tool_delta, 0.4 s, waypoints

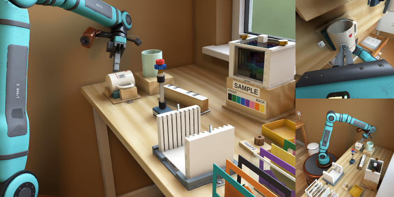R -155 352 1256, -10 74 -67, 33 -61 -72, 6. Base. Camera 1214, -3 36 93, 100 7 0

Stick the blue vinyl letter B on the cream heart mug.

R505501501500500500501 B500500500
